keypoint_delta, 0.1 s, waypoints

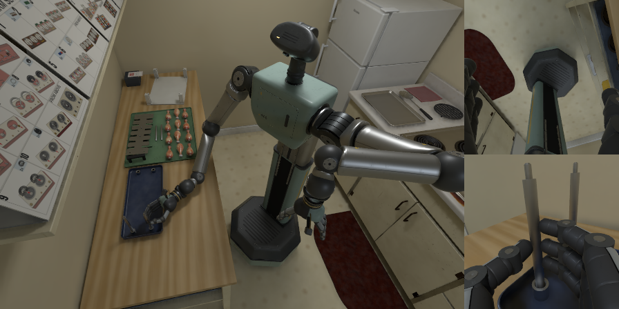R -365 1022 529, -63 0 -77, -77 -1 63, 7, tips 0 -18 144, 23 6 146, 0 6 146, -23 6 145. L 250 775 388, 0 100 0, -94 0 33, 126, tips 0 76 145, 23 -74 147, 0 -74 147, -23 -74 147. Base. Camera 1106, 1 74 68, 100 -1 0

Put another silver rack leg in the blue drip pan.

R500497500494500504505500496t500508497i500496498m500497498r500496499 L500500500501500502500499498 B500500500
